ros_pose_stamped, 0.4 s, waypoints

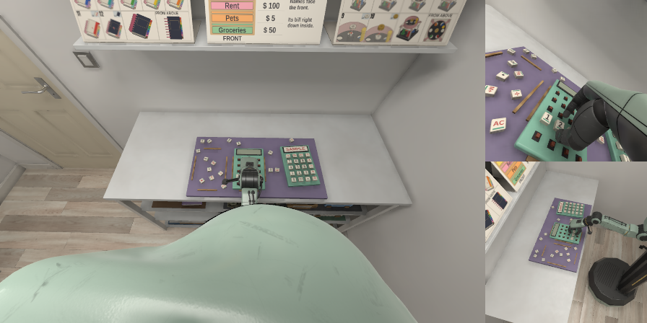R 524 145 917, 9 2 -100, 97 25 9, 16, tips 19 31 149, 21 80 150, 8 53 77, -14 50 69. Base. Camera 95 21 1754, 50 16 -85, 31 -95 0
pose: {position: {x: 0.5245, y: 0.1454, z: 0.9168}, orientation: {x: 0.613, y: 0.789, z: 0.036, w: 0.026}}
gripper: {position: 0.0162}
thumb: {thumb_x: 0.0192, thumb_y: 0.0310, thumb_z: 0.1486}
index: {index_x: 0.0209, index_y: 0.0797, index_z: 0.1503}
middle: {middle_x: 0.0081, middle_y: 0.0529, middle_z: 0.0768}
ring: {ring_x: -0.0136, ring_y: 0.0500, ring_z: 0.0691}
base: {forward: 0.0000, left: 0.0000, turn_left: 0.000}

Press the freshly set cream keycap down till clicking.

pose: {position: {x: 0.5488, y: 0.1489, z: 0.9143}, orientation: {x: 0.614, y: 0.788, z: 0.035, w: 0.026}}
gripper: {position: 0.0191}
thumb: {thumb_x: 0.0192, thumb_y: 0.0296, thumb_z: 0.1486}
index: {index_x: 0.0203, index_y: 0.0830, index_z: 0.1504}
middle: {middle_x: 0.0081, middle_y: 0.0523, middle_z: 0.0870}
ring: {ring_x: -0.0136, ring_y: 0.0484, ring_z: 0.0790}
